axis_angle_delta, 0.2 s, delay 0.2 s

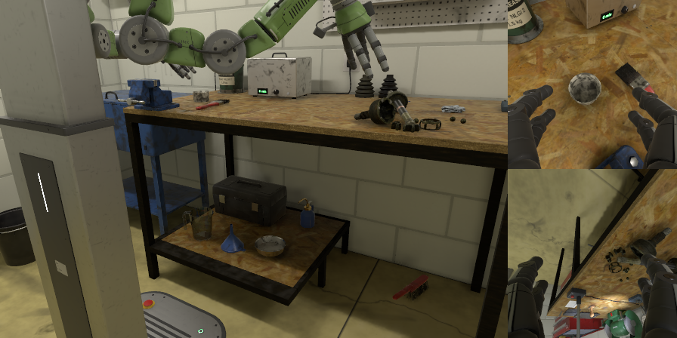R 378 -548 889, 28 -32 -91, 85 52 8, 126, tips 18 -74 147, 18 74 147, -18 74 147, -18 -74 147. L 711 357 834, 53 -38 -76, -56 -83 2, 105, tips 18 61 147, 18 -61 146, -18 -61 146, -18 61 146. Camera -532 -799 942, 79 52 -33, 54 -84 -3

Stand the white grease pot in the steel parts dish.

right position: -5.5 -1.6 0.0; rotation: -0.07 0.07 -0.99 6.6; ring: 0.0 0.0 0.0
left position: 1.4 -0.2 -1.5; rotation: -0.27 -0.76 -0.60 5.0; gripper: 10.6; thumb: 0.0 0.0 0.0; index: 0.0 -0.1 0.0; middle: 0.0 -0.1 0.0; ring: 0.0 0.1 0.0
